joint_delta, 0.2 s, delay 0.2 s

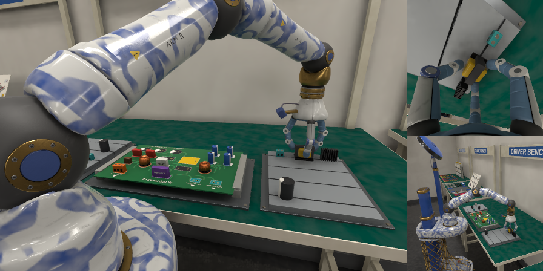R joints 4 55 -22 59 19 69 -46, 645 -152 48, 0 0 -100, 93 37 0, 49, tips 0 -32 147, 28 16 146, -28 16 147. Torso joints 478. Base. Camera 10 -267 299, 75 58 -33, 60 -80 -4

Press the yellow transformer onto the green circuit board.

R500502501502500494500488t500503500i494497500m506497500 B500500500
